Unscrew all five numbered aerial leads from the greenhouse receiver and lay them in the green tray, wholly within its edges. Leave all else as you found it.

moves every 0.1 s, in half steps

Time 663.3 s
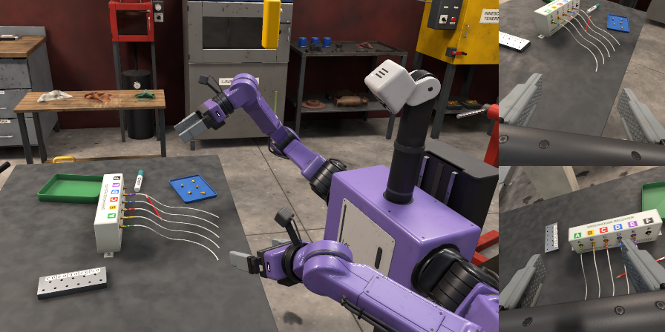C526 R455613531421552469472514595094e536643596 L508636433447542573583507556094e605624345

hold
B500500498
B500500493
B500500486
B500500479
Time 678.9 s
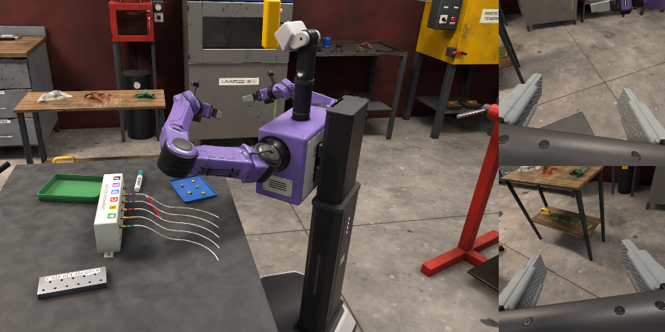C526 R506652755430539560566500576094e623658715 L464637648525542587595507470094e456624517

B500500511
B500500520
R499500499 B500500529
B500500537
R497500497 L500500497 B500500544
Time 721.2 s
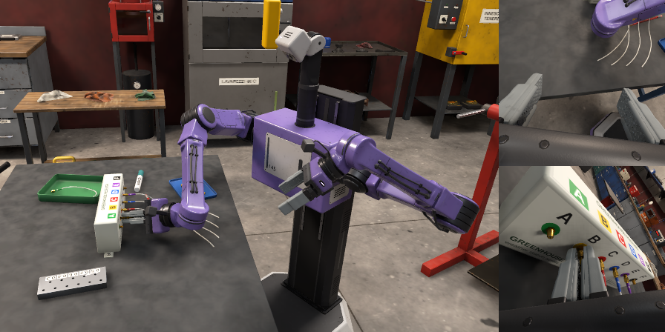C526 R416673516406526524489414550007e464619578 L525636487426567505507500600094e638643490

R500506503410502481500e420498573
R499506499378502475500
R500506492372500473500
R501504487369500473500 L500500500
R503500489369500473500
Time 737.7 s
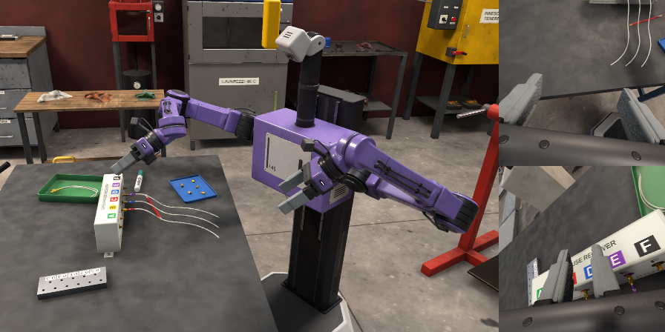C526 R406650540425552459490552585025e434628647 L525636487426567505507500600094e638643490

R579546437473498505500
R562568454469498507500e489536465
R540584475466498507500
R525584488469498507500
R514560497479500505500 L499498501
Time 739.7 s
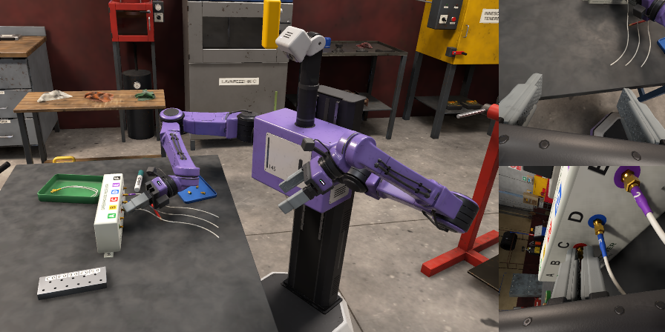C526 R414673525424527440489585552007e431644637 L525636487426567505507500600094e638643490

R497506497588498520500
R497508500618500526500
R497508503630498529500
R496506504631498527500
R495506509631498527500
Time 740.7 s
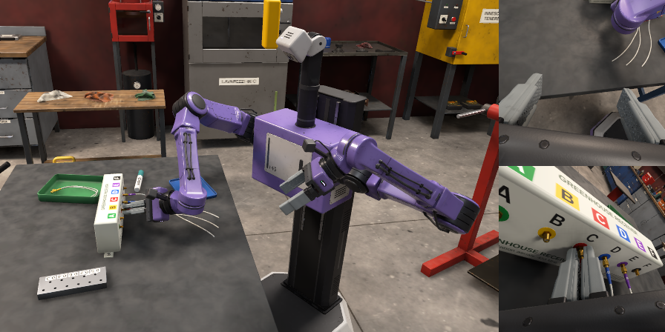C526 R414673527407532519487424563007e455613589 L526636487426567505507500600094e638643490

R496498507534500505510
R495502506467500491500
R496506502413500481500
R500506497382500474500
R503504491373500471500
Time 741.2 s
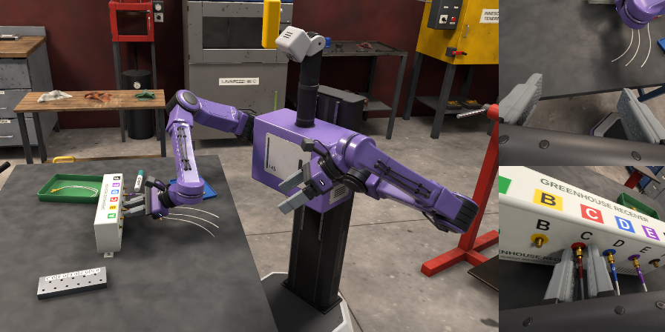C526 R413674528410544505481452586017e448614597 L525636487426567505507500600094e638643490

R503502489370500471500 L501500499
R503500489370500471500e426584628
R501498490370500471500
R501496493372500473500
R500494494372500473500
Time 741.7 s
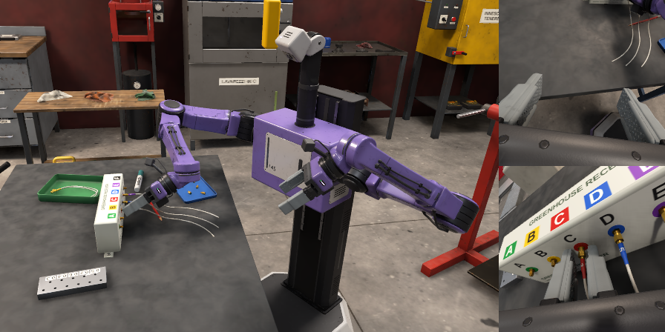C526 R414674525421543457482551584017e433632625 L525636487426567505507500600094e638643490

R501494496378500475500 L499500501
R503496497413500481500
R501498501462498491483
R500502500530498506500
R500506503585500520500
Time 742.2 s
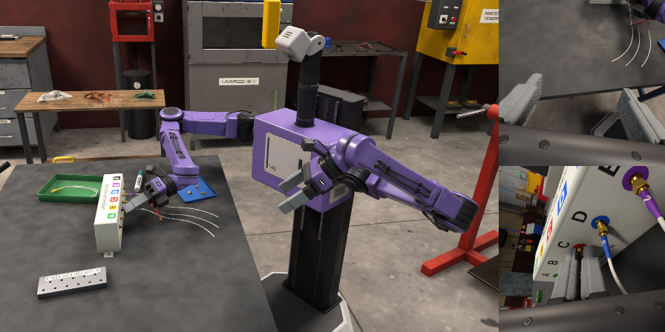C526 R414674525424532444487578562007e431642636 L525636487426567505507500600094e638643490

R499506504618500526500
R499506507630498529500
R497504509631498527500
R499502510632498529500
R497502511631498527500
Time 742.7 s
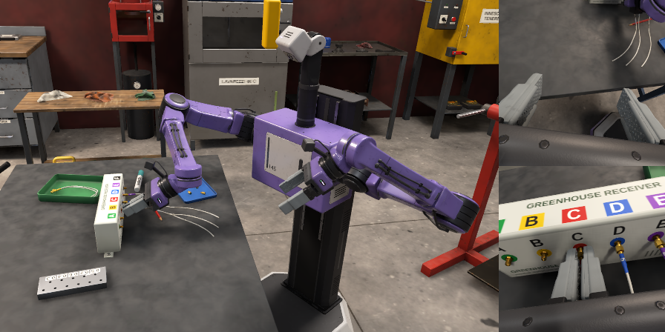C526 R413674526414549489479486597007e438622612 L526636487426567505507500600094e638643490

R497500511631498527500
R497498511631500527500
R497494511622500528500
R497494509584500519500
R499496507533500506510
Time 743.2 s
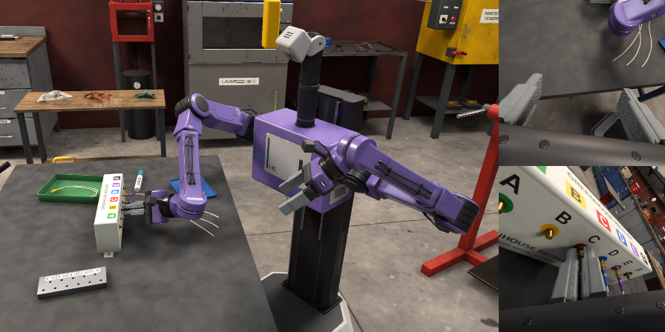C526 R413673527406527522489416553007e458613586 L526636486426567505507500600094e638643490

R499502504467500491500
R500506500415500480500
R500508494382500474500
R501504490372500473500 L500500500
R503502489370500471500e412566631
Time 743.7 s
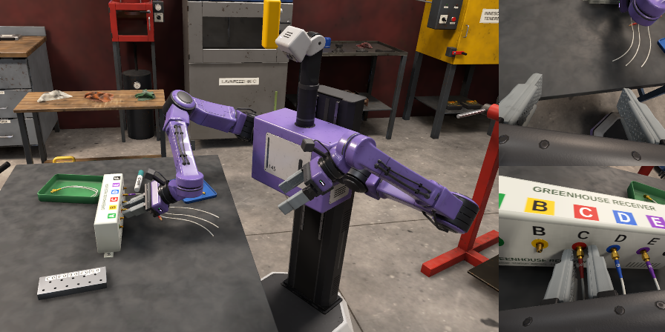C526 R413674527412548496479471593017e444616602 L525636487426567505507500600094e638643490

R503500491370500471500e425584632
R501498493370500471500
R500496492369500473500
R501494493369500473500
R503494494376500474500
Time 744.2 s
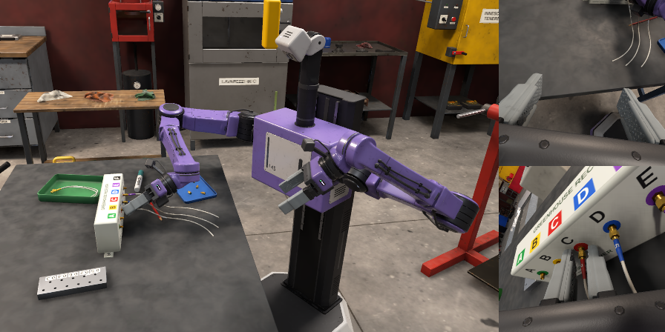C526 R414674525422537449485568572017e432636630 L525636487426567505507500600094e638643490

R503496497413498481500
R500500500463498493483
R499502501531500508500
R500504503585500520500
R499506504618500526500
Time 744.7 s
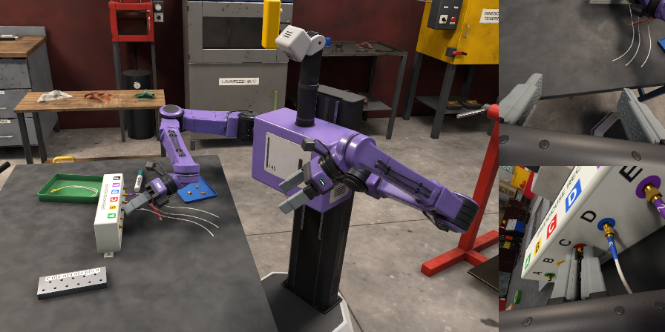C526 R414674525422539451484564575007e431639633 L526636487426567505507500600094e638643490

R499506507628498527500
R497504509631498527500
R499502510630498529500 L497500500
R497502511630498529500
R497500511630498529500
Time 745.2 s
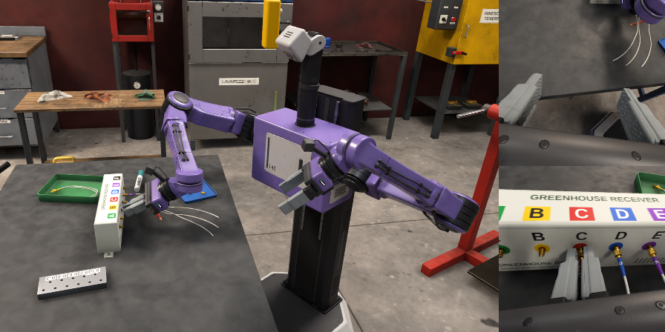C526 R413674527412547498480466592007e441619606 L525636487426567505507500600094e638642490

R497498511631500527500
R497494511622500525500 L499500501
R497494509584502516500
R499496507540500507500
hold
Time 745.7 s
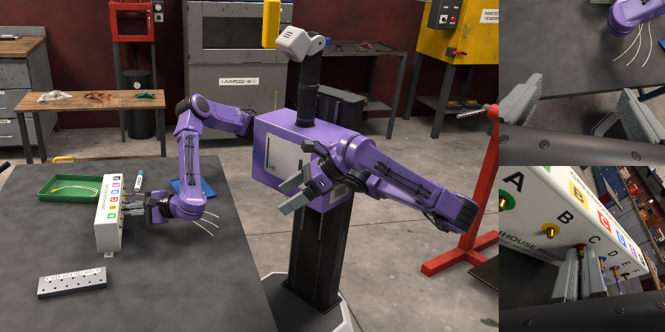C526 R413673527406526523488414549007e458613585 L525636486426567505507500600094e638643490

R499498507501500501500
hold
hold
R499502504456502491510
R500504503410502481500
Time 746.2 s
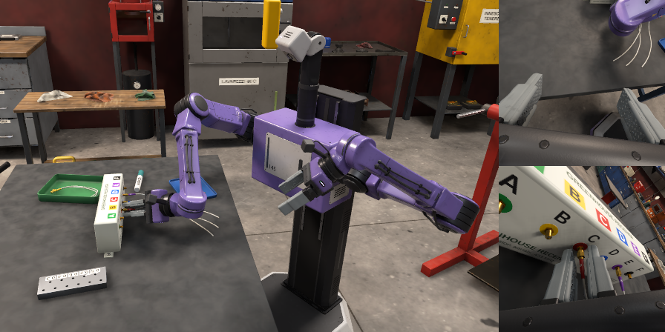C526 R413674528407531520486421560017e457613587 L525636487426567506507500600094e638643490

R500506500379502474500
R501506493372500473500 L500500503
R501504487369500473500 L501500499
R501500487369500473500e425588632
R501498490370500471500e441598629
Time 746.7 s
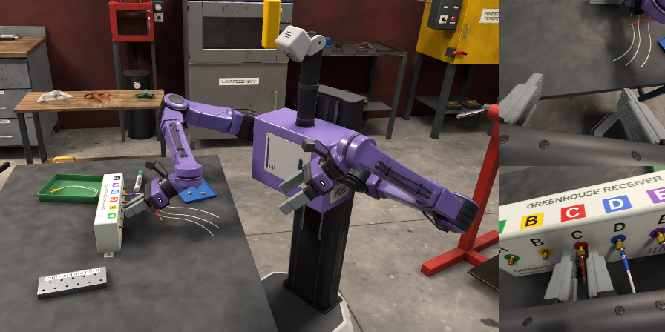C526 R414674526417550476479512597017e437623614 L526636487426567505507500600094e638643490

R500496494370500471500
R500494494369500473500
R503494494376500474500 L500500500
R503496497413498481500
R501498499462498491483
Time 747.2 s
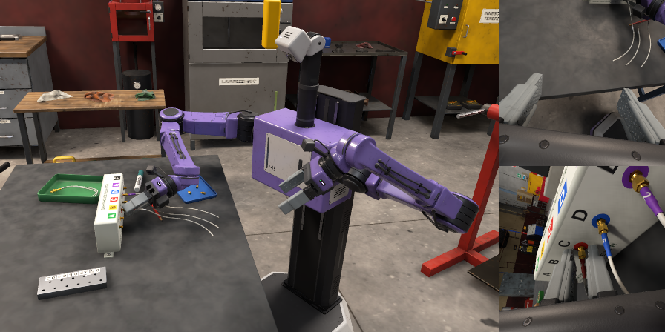C526 R414673525424527441489584553017e431643636 L525636487426567505507500600094e638643490

R499502501529500508500
R500506503584500519500 L500500500
R499506504618500526500
R499504507628498527500
R497504509630498529500
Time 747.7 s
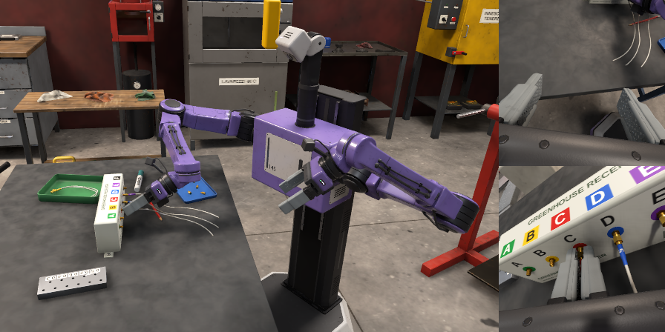C526 R414674526418548468480528594007e433631624 L526636487426567505507500600094e638643490

R497502511631498527500
R497500511631498527500
R497498511631500527500
R497496511630500529500
R497494511621500526500
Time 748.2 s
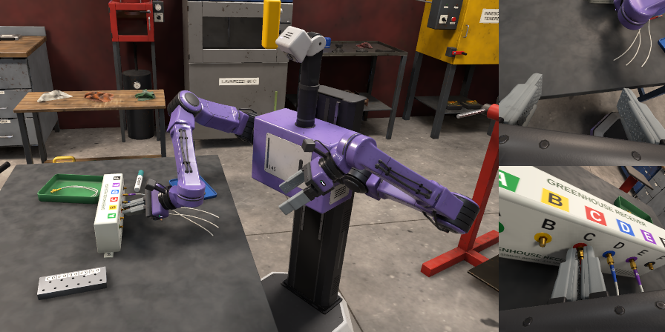C526 R413674527408536516485430570007e450614594 L526636487426567505507500600094e638643490

R497494509583500517500
R499496507533500506510
R499500504466500492500
R501506501413500481500 L499498504
R501508493382500474500 L500500500
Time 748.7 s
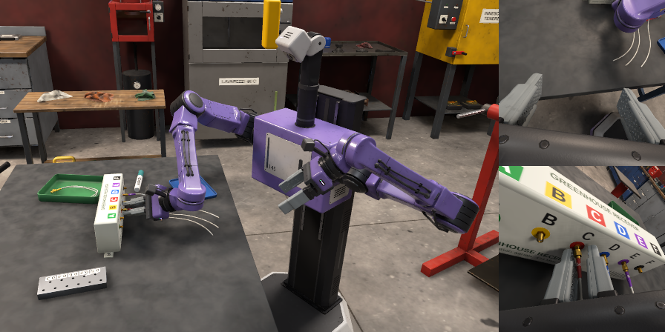C526 R413674528408535517485428568017e453613591 L525636487426567505507500600094e638643490

R501506490372500473500
R501502490369500473500
R501500490369500473500
R501498490370500471500
R500496492370500471500
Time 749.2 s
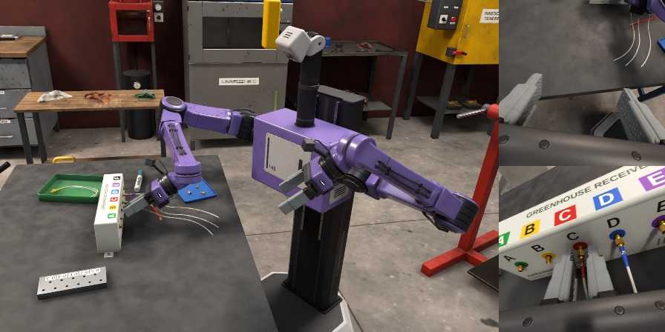C526 R414674526419548466480532593017e435627619 L525636487426567505507500600094e638643490

R501494493369500473500
R501494496376500474500
R503496497413498481500
R500498500463498493483 L499500501
R500502500530498509500
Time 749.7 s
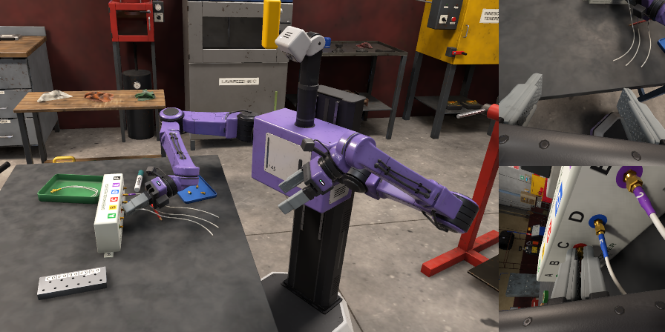C526 R414673525424528441489584553008e431643637 L525636487426567505507500600094e638643490

R500504503583498520500e503452448
R499506504617500525500 L501500499
R499506507628500527500
R499504510632498529500
R499504510631498527500
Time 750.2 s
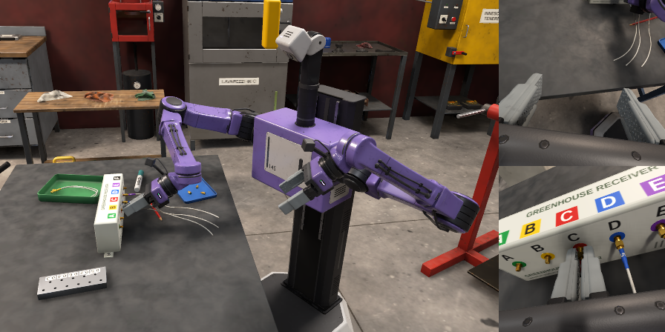C526 R414674526416550478479507598007e435627618 L526636487426567505507500600094e638643490

R497502511631498527500
R497500511631500527500
R497498511631500527500
R497494511622500525500
R499494510584500516500
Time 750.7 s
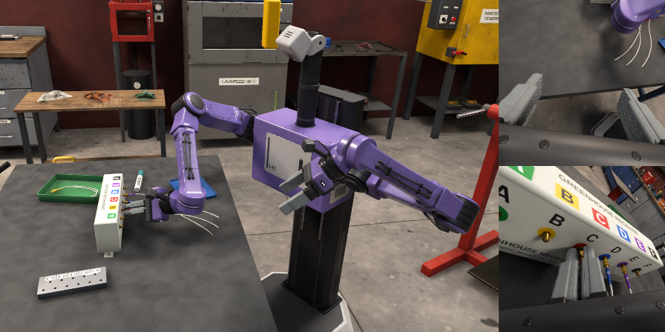C526 R414673527407529521487419557007e454614589 L526636486426567505507500600094e638642490

R499496507533500506510
R499502507466500492500
R500506503415500483500
R501506493383500475500
R503504489372500473500 L500500500
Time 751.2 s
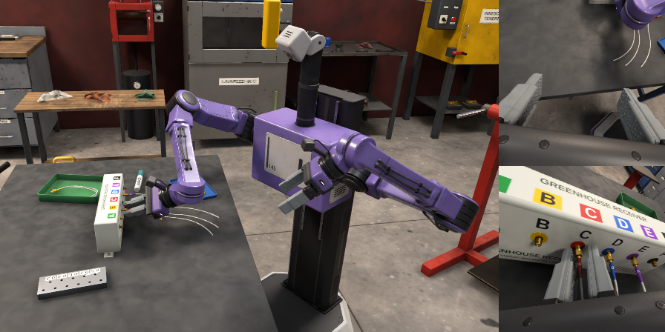C526 R414674528410544505481452586017e448615597 L525636487426567505507500600094e638643490

R503502489370500471500
R501500490370500471500
R500498492370500471500
R500498492370500471500
R501496493369500473500
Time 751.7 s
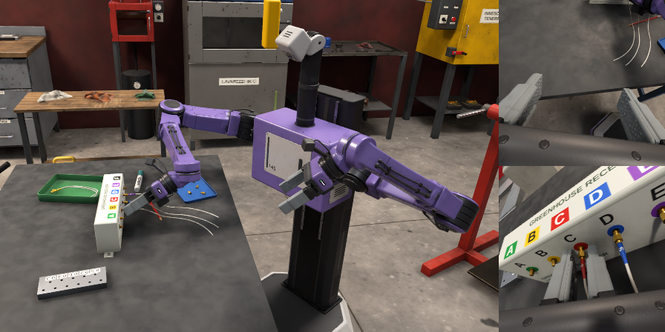C526 R414674525421543457482551584017e433632625 L525636487426567505507500600094e638643490

R501494496376500474500
R503496497413498481500
R500500500463498493483 L499500499
R500504500533498509500
R500504503590500521500
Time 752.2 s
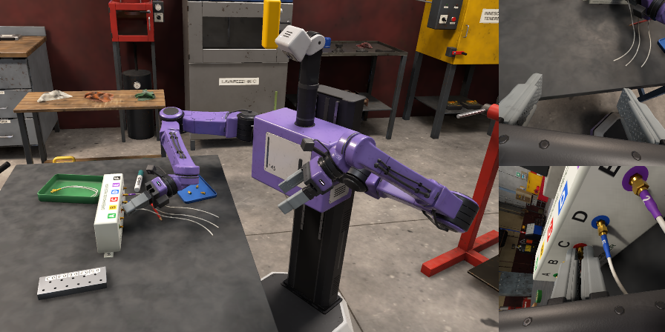C526 R414673525424529442488582556008e431642636 L525636487426567505507500600094e638642490

R502506504627500529500
R502506507640498530500 L501502499
R502506510640498530500
R500504511640498530500 L499500501
R502502513640498530500
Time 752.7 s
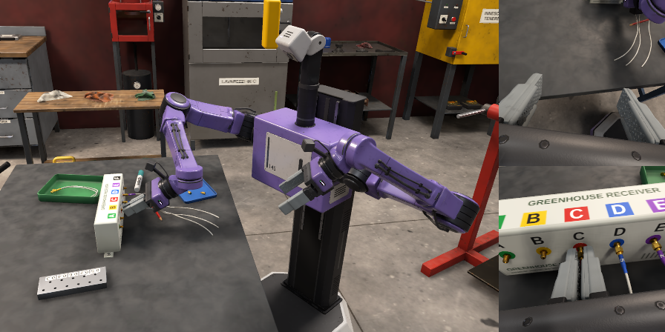C526 R414674526414549487479490597007e439621610 L525636487426567505507500600094e638643490

R503500514641500528500
R505496515641500528500
R506494514631502527500
R507494513590502519500
R507496510543502507500
